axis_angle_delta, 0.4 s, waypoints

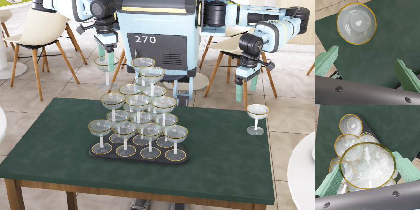R 487 -124 342, 0 -1 -100, -82 -57 1, 91. L 330 397 179, -1 0 -100, 87 -50 -1, 106. Base. Camera 1907 310 960, -87 -15 -48, -17 99 -1

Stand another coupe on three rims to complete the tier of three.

right position: 2.4 6.1 -0.1; rotation: 0.14 -0.14 -0.98 4.4; gripper: 8.5
left position: -0.9 5.0 -3.7; rotation: 0.81 -0.49 0.33 0.3
base: 0.0 0.0 0.0
